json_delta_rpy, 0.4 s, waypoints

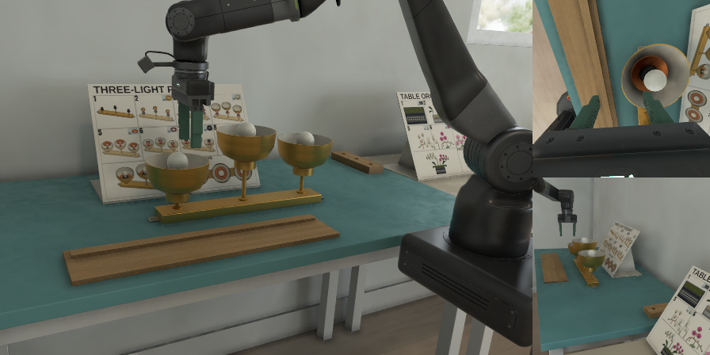R 419 492 200, 0 0 -100, 100 -4 0, 68. Base. Camera -500 825 416, 83 -47 -29, -47 -88 6

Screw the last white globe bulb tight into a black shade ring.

{"arm": {"position": {"x": -58.5, "y": -0.3, "z": 10.6}, "rotation": {"roll": -0.1, "pitch": 0.2, "yaw": 0.0}, "grip": 0.64}}
